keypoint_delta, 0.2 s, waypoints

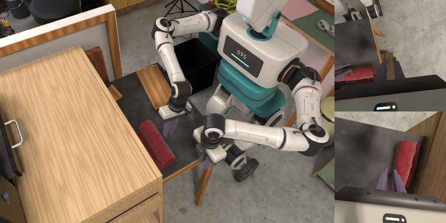R 9 1004 622, -18 98 -10, -85 -21 -49, 20. L 145 938 446, 0 100 0, 50 0 -87, 20. Base. Camera 1064, 0 81 59, 100 -1 0

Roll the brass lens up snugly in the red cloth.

R498516499499499500499500500 L500500500 B500500500
